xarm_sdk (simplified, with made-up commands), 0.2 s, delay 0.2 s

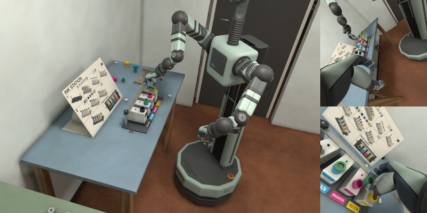R 500 -118 983, 0 0 -100, 70 -71 0, 20, tips 12 22 104, 20 55 105, 6 55 105, -8 36 47. L 454 430 1011, 0 0 -100, 0 100 0, 39, tips 13 -14 105, 20 -65 105, 5 -65 105, -8 -34 56. Base. Camera 1070 1144 1864, -37 -72 -59, -91 41 7
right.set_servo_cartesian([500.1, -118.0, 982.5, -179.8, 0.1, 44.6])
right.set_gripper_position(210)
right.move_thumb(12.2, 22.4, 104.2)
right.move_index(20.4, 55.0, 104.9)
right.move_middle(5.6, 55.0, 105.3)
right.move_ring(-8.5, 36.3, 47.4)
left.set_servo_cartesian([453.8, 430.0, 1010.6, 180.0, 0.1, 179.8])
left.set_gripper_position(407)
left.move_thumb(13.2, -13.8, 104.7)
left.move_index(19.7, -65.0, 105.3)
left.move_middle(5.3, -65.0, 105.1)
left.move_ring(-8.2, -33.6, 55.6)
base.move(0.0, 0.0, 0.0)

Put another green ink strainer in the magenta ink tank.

right.set_servo_cartesian([500.7, -110.5, 976.9, -179.7, 0.0, 44.7])
right.set_gripper_position(56)
right.move_thumb(13.2, 31.2, 102.1)
right.move_index(19.3, 51.0, 103.9)
right.move_middle(4.7, 49.9, 103.2)
right.move_ring(-8.4, 35.8, 48.0)
left.set_servo_cartesian([453.7, 429.2, 1010.9, 179.9, 0.1, 179.8])
left.set_gripper_position(403)
left.move_thumb(13.4, -13.7, 104.6)
left.move_index(19.7, -65.5, 105.3)
left.move_middle(5.1, -65.1, 105.2)
left.move_ring(-8.2, -33.6, 55.7)
base.move(0.0, -0.1, 0.0)
